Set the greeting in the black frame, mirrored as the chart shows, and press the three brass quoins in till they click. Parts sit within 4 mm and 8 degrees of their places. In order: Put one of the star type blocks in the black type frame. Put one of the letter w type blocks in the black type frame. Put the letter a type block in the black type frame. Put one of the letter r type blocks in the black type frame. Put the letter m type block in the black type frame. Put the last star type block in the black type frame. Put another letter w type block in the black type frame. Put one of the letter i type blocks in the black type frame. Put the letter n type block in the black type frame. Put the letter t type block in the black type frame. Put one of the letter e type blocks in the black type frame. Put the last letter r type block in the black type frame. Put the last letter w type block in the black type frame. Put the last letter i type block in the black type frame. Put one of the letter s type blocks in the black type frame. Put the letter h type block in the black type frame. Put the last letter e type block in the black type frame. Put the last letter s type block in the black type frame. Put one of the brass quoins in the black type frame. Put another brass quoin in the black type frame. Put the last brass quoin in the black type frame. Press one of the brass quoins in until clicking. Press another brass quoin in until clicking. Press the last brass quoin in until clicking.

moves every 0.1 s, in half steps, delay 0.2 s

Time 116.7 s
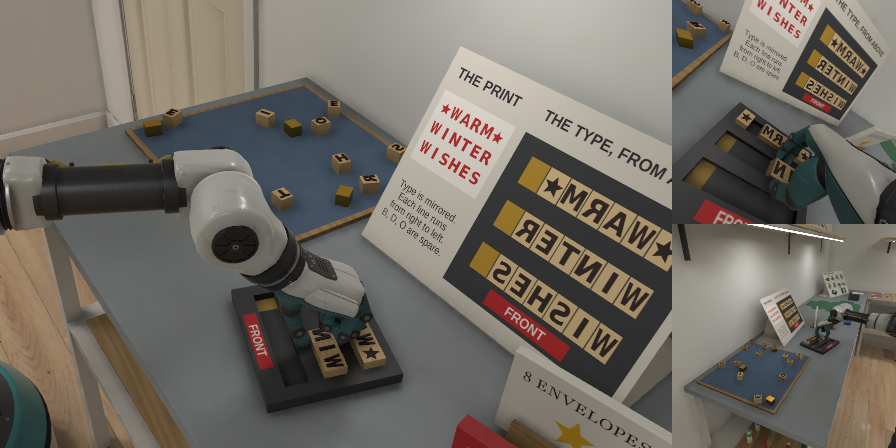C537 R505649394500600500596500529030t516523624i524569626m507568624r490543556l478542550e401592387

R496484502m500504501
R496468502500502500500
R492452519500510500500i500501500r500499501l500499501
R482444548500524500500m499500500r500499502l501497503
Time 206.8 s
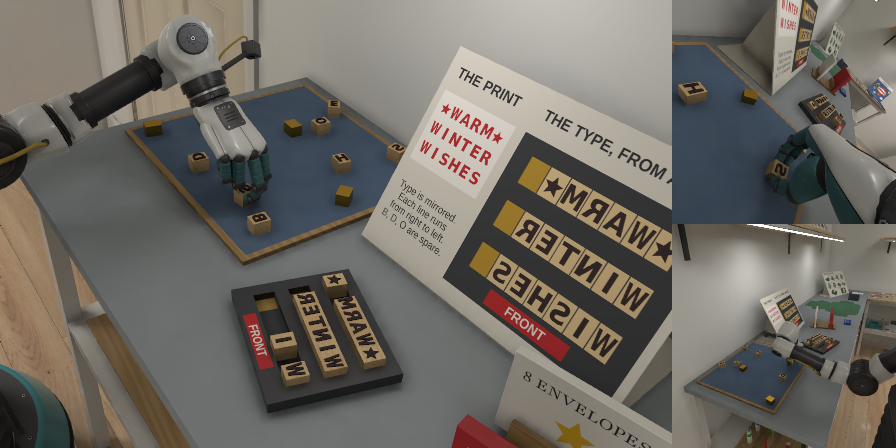C537 R474649468500600500570500428019t515530625i524563626m506564626r490541566l478539560e389623448

Rt501516495i499493498m500496497r500500497l501500497
R498488500t501516495m500494497
R498470500i499492498m500493498r500500497l501501497
R498456500500498500500r500500497
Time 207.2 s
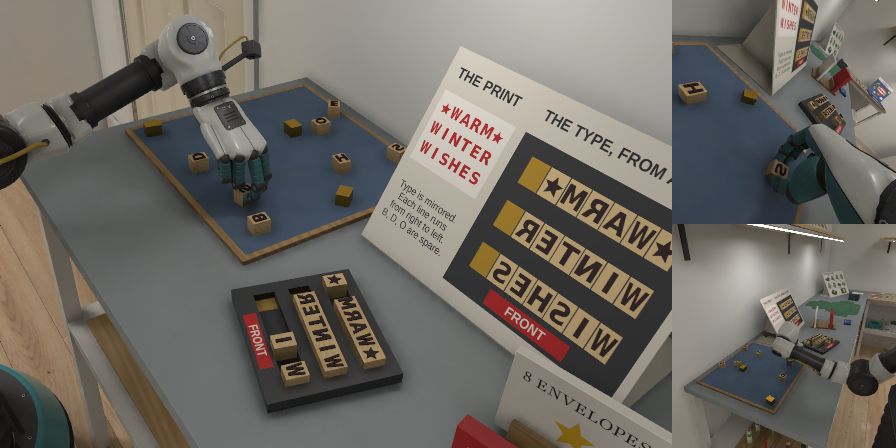C537 R474649468500600500570500428017t515531624i524563626m506564625r490541564l479539558e389623448

R498452498500494500500m500493497l501500498
R499460490500484500500r500500497l500500498
R502468482500468500500
R505480469500448500500t502514496r500501497l500500498
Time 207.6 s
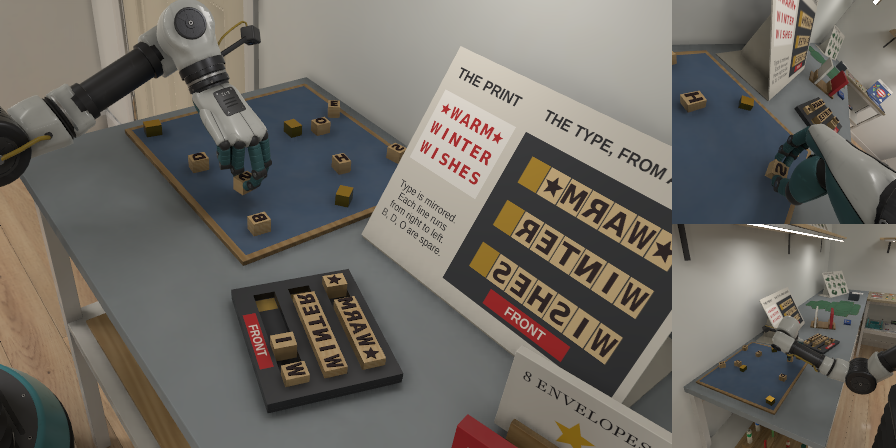C537 R474641468500600500572500431017t515531624i524563626m506564625r490541561l479540555e391622448

R507490461502430500500
R508494455500422500500r500501498l500501498
R508496455500418500500
R510496455500418500500r499501498
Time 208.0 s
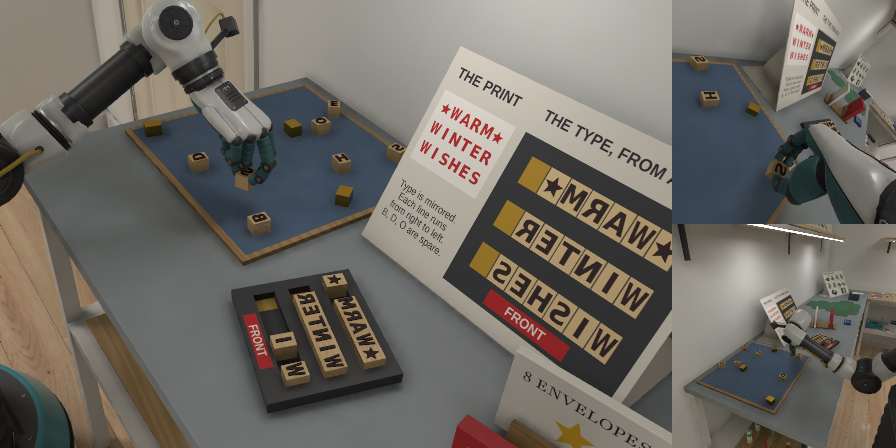C537 R476638461500600501594500465017t515531624i524563626m507564625r490541558l479540553e391627432

R510496455502418500500
R508496455502416500500r499501499l500501499
R508496455502416500500
R508496455502418500500
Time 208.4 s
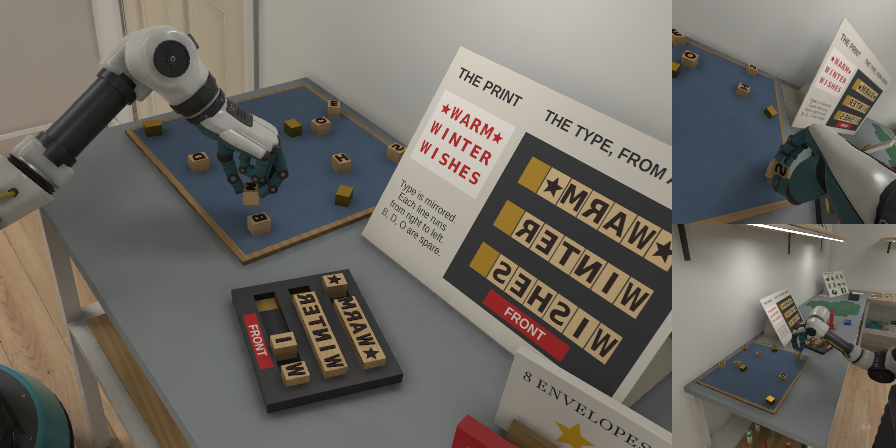C537 R479638452500600500597500523017t516531624i524563626m507563625r490542556l478541551e397623400

R508496457502420500500
R510496455502418500500
R512494455502420500500
R512496455502424500500
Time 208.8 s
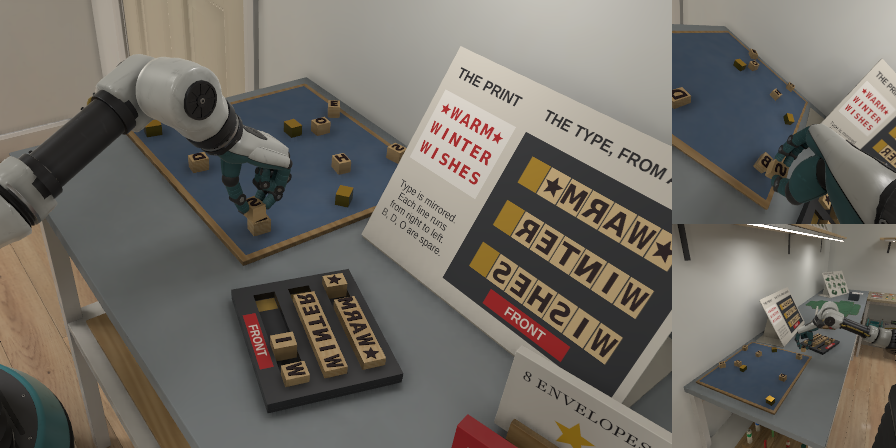C537 R480638443500600500567500574017t516531624i524563626m507563625r490543556l478542551e403604375

R512496455500422500500
R510496457500422500500
R510496459500418500500
R507496463500424500500
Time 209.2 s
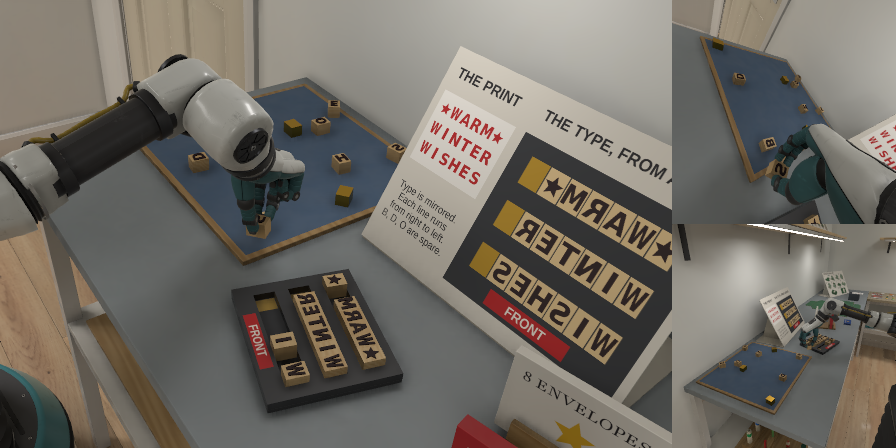C537 R483638433500600500518500598017t516531624i524563626m507563625r490543556l478542551e410597378

R502496472500442500500
R498496482500462500500
hold
hold
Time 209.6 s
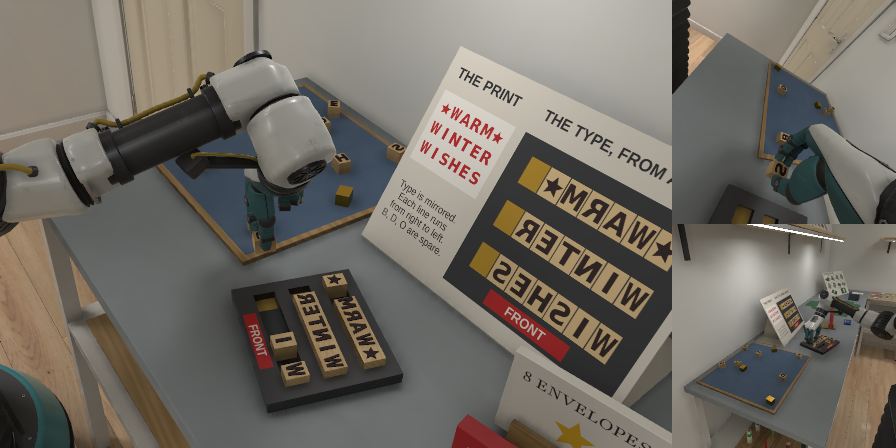C537 R485638426500600501471499596017t516531624i524563626m507563625r490543556l478542551e418596391

R496496498498500500500
hold
hold
hold
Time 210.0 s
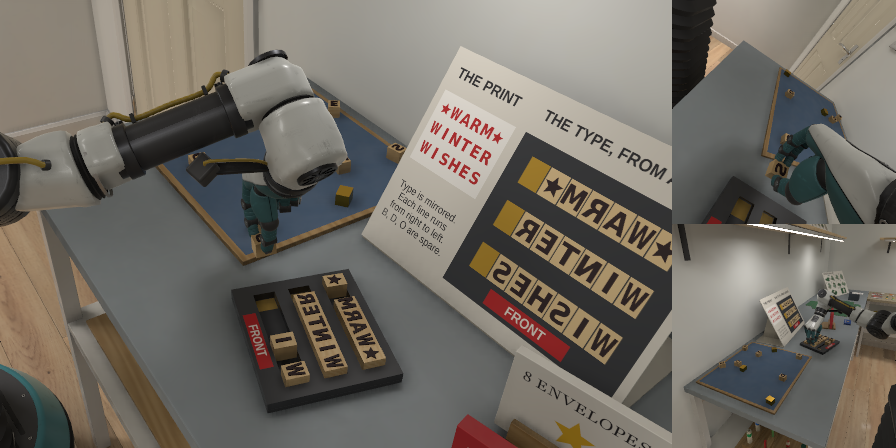C537 R485638426500600500467500594017t516531624i524563626m507563625r490543556l478542551e418596392

B499497499
B495489498
R498498498 B490480498
B487473497
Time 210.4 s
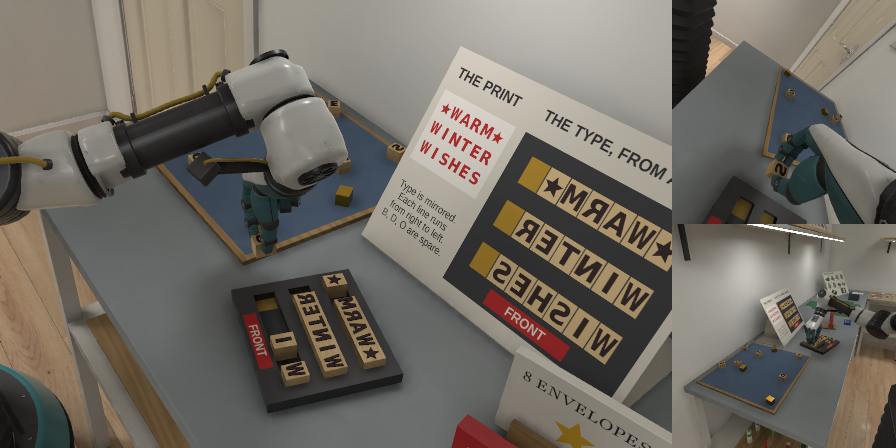C537 R485638425500600500467500594017t516531624i524563626m507563625r490543556l478542551e419596390

B485469497
B484468497
B485470497
B488475497
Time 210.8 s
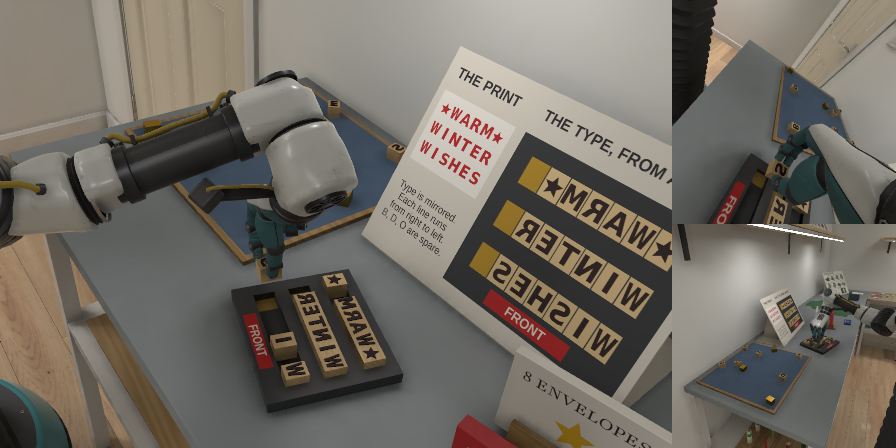C537 R489639410500600500468500595017t516531624i524563626m507563625r490543556l478542551e422596376

B491482498
B496491499
hold
hold
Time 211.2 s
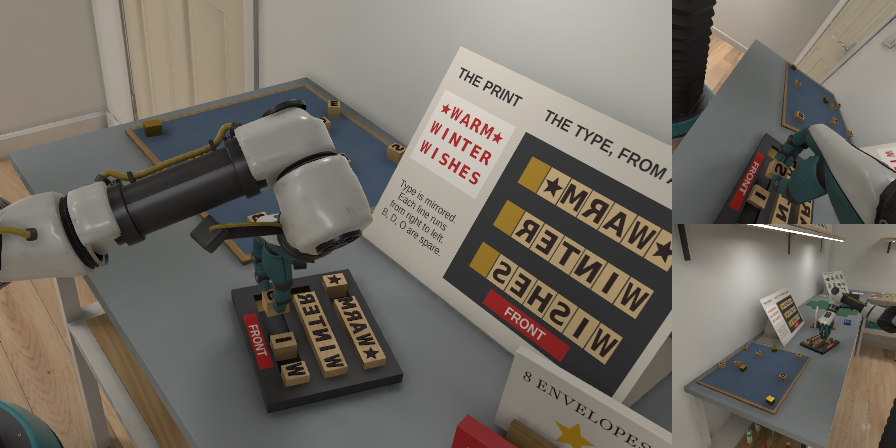C537 R491638398500600500468500595017t516531624i524563626m507563625r490543556l478542551e423596366

hold
hold
hold
hold
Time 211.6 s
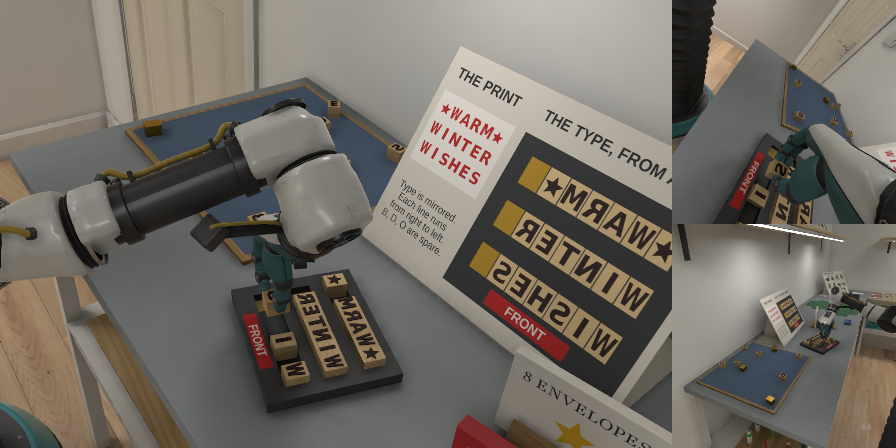C537 R491638399500600500468500595017t516531624i524563626m507563625r490543556l478542551e424596367

hold
Rt503514495i498491497m499494498r500501500
hold
hold
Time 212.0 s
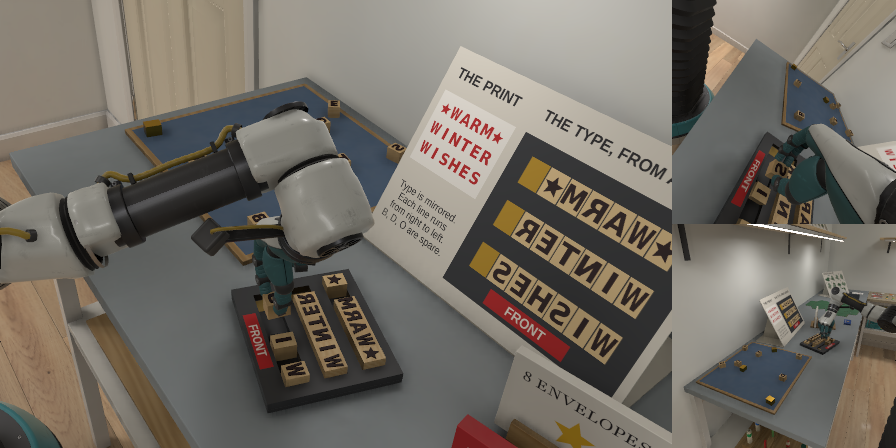C537 R491638399500600500468500595017t516531624i524563626m507563625r490543556l478542551e424596367

R496504498505504490500
R496510498510506481500
R494512497507506485500
R496510500503502494500
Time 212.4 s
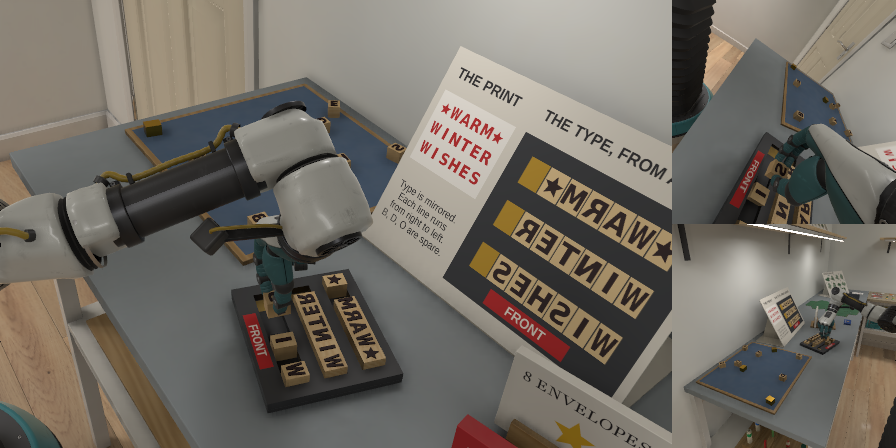C537 R491639399504600502470499595017t516531624i524563625m506563625r490543556l478542551e421597361

R498508502
Rt501515496
hold
hold
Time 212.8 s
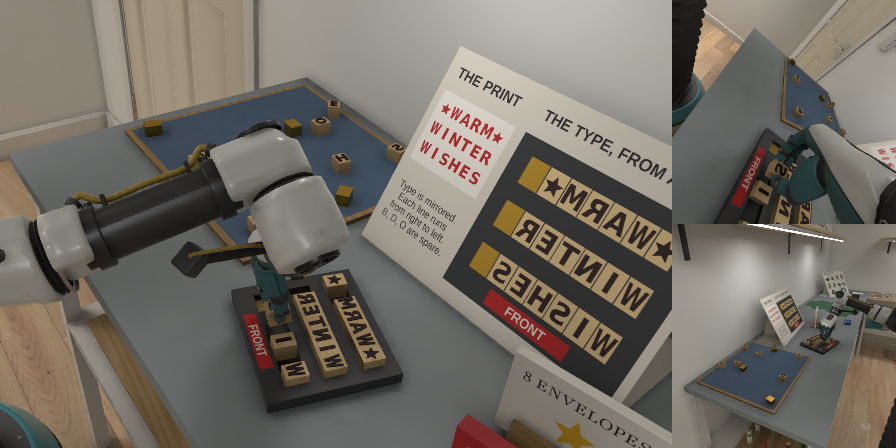C537 R491642399509600505471498596017t516531624i524563625m506563625r490543556l478542551e419597359

R496496500
hold
R498502500500498500500
R498512500502494498500
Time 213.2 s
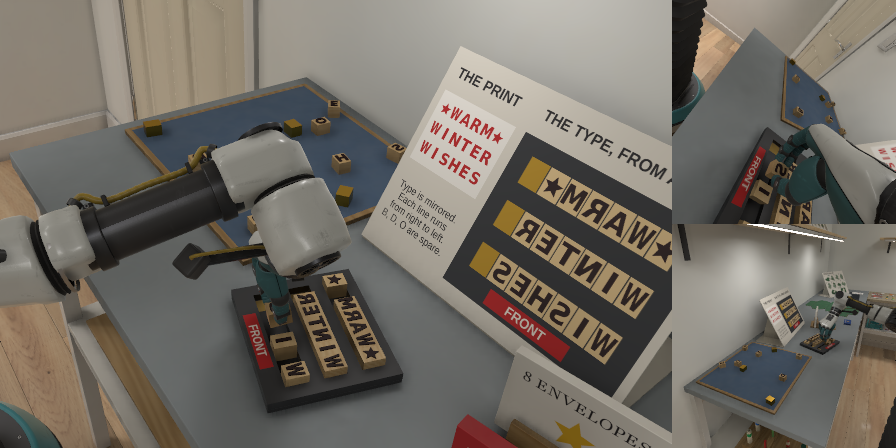C537 R491642399509600505471498596017t516531624i524562625m506563625r490543556l478542551e419597359

R499516492502492498500
R504508478
R507500469
R505496469
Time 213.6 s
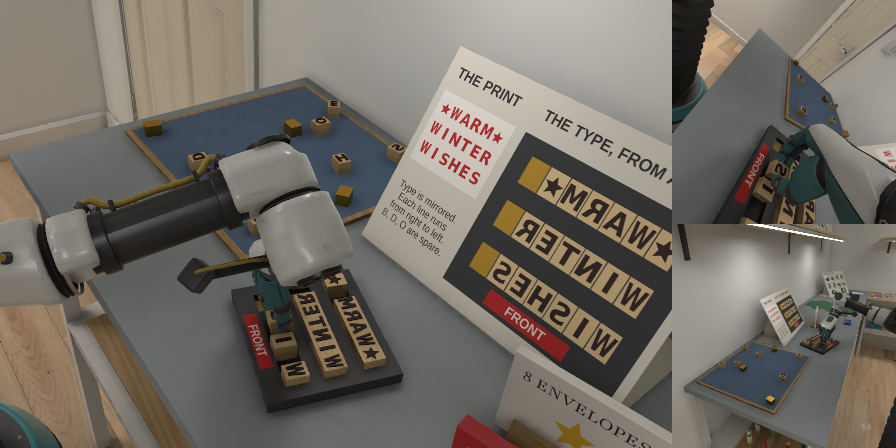C537 R492645397509599506467497595017t516531624i524562625m506563625r490543556l478542551e420598361

R504494476
R502494482
R499496490
hold
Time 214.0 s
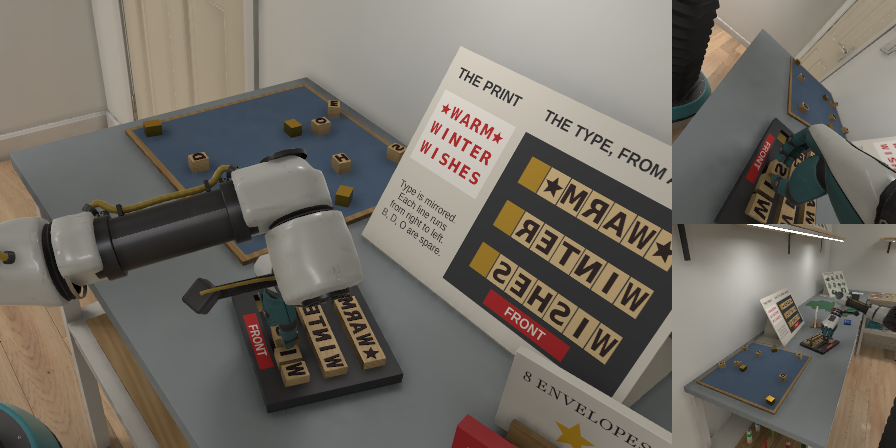C537 R494645391509599506467497595017t516531624i524562625m506563625r490543556l478542551e421596361

R493496509
R488496525
R485496533t500514496
R486496527
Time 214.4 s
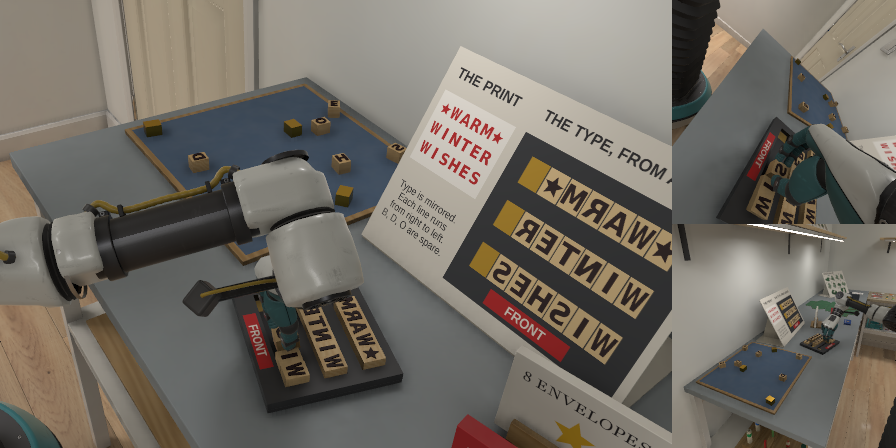C537 R493645393509599506468497595017t516531624i523562625m506563625r490543556l478542551e421596361

R491500517
R495506507
R494510501
R490504497
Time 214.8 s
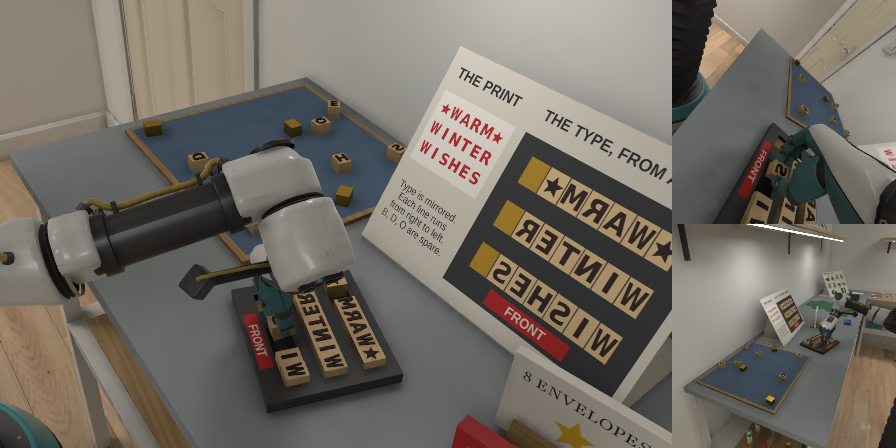C537 R492646397509599506467498595017t515531624i523562625m506563625r490543556l478542551e420598361

R492500497497500506500
R502502498494500519500
R507504505492500525500
R501504510494498519500
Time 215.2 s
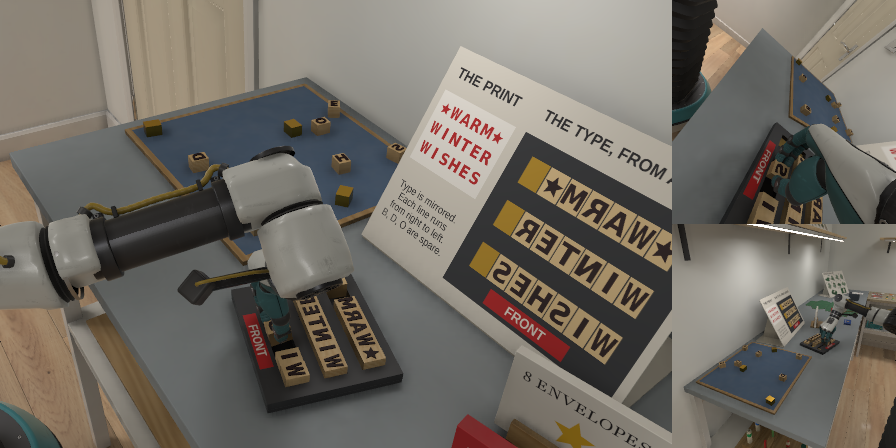C537 R492648396504600504468498595017t515531624i523562625m506563625r490543556l478542551e422598366

R497502506
R496500500
hold
hold
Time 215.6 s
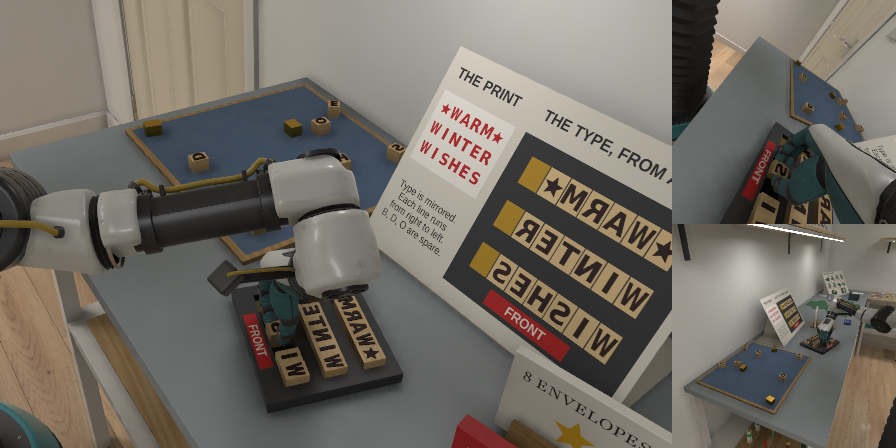C537 R492649397495600501467497595017t515531624i523562625m506563625r490543556l478542551e426596375

hold
Rt501510498i500495499m500497499
Rt500502500i500499500m500499500
Rt500498500i500501500m500502500
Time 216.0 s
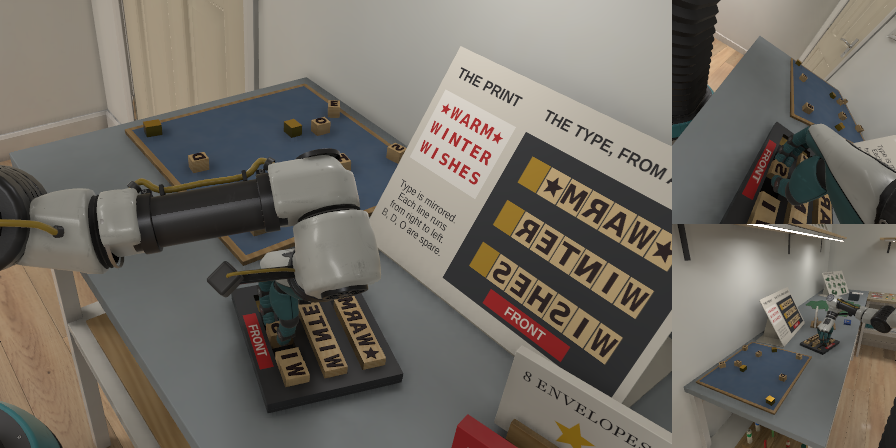C537 R492649397495600501467498594017t515531624i524562625m506563625r490543556l478542551e426596375

Rt500496500i499503500m500504500
Rt500496500i500504500m500505500
Ri500504500m500503500
Rt500498500r500499502l500499501
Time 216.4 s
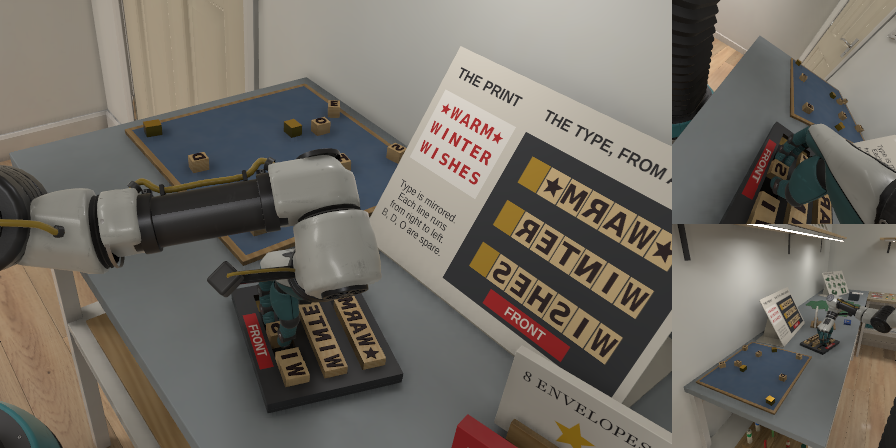C537 R492649397496600501467498595024t515527625i523566626m506567625r490543556l478542551e426596375

hold
hold
Rr500500502l501499505
R494490501r500497504l501499505
R494474501500500498500r500497504l501499503
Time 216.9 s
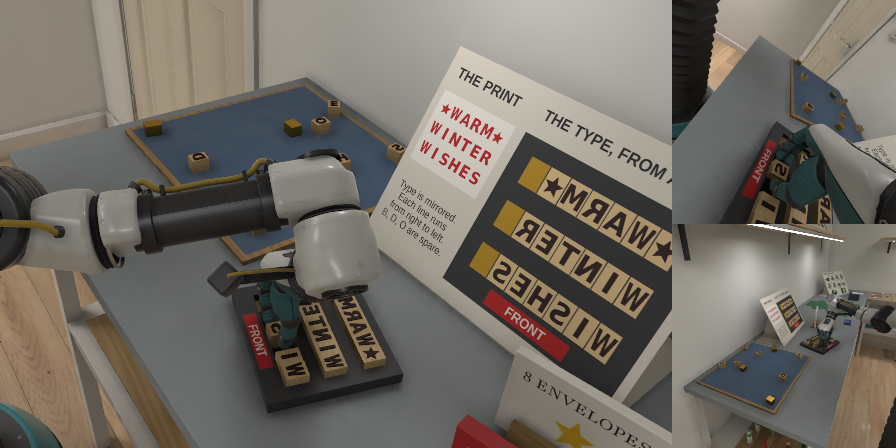C537 R492649397495600501467498594028t515526625i524568626m506568625r490542558l478541552e426596375

R494458501500500496500r500498504l500500502
R494444499499500494500l500500502
R494446501r500500502
R494462501500500496500r500500502l501500502
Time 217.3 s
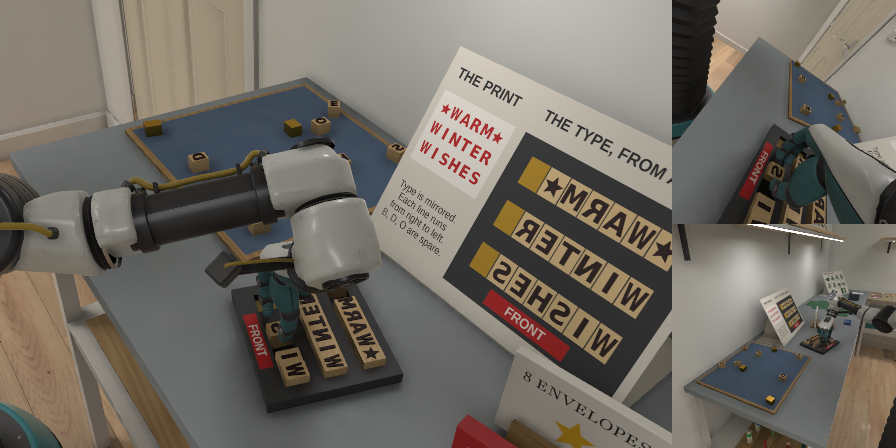C537 R492644397497600501467498595028t515525625i524568626m506568625r490539563l478540556e425596370

R496482502500500496500
hold
Rr500501501l500500501
hold
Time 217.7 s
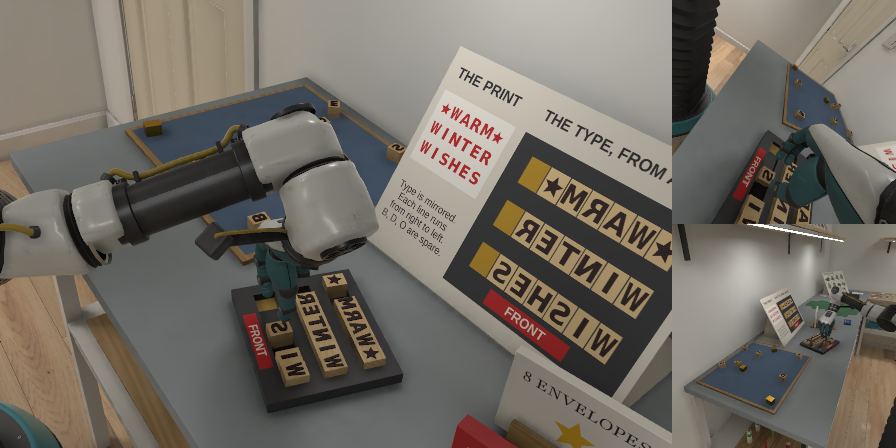C537 R492638397500600500467500594028t515525625i524568626m506568625r490539565l479539559e424595367

hold
B501502501
B506511506
B514524513
B520537519
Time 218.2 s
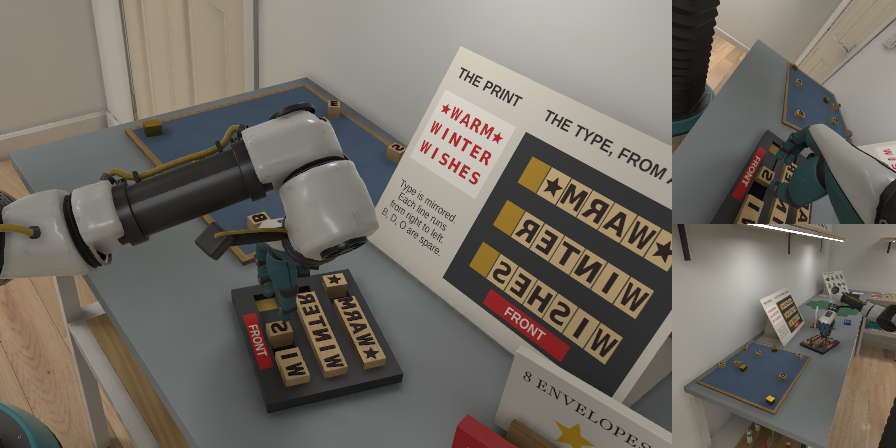C537 R492638398500600501467499594028t515525625i524568626m506568625r490540566l478540560e424595370

B523543522
B523542522
B519534518
B512521511
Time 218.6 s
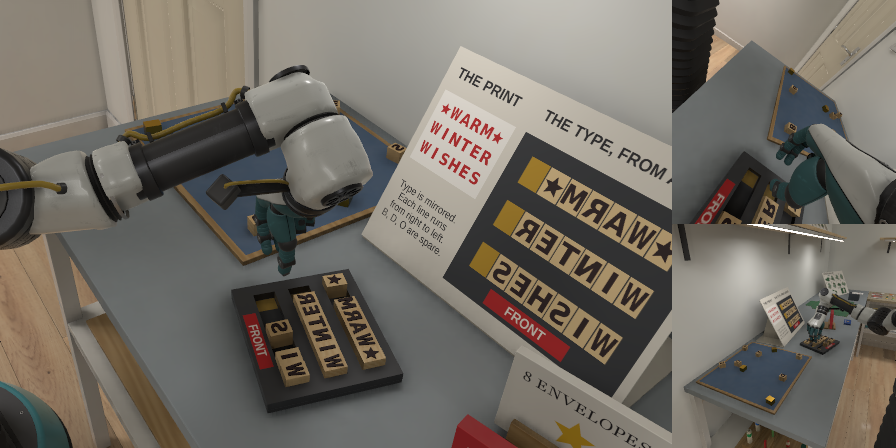C537 R489638427500600500461500592028t515525625i524568626m506568625r490540566l478540560e423595395

hold
hold
hold
hold
